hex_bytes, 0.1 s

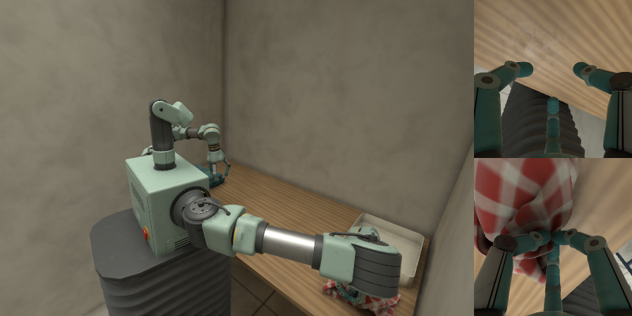R 395 699 536, 0 100 0, -75 0 -66, 3, tips 0 -12 145, 8 4 144, -7 4 143. L -86 510 1068, 14 99 1, 93 -14 35, 59, tips 0 38 146, 32 -19 147, -33 -19 146. Base. Camera 1531, 1 36 93, 100 -2 0

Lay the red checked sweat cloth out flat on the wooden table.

7F1808799800800800FFF80080080080080080080080080080080080080080080094A800800800800800800800800800800800800
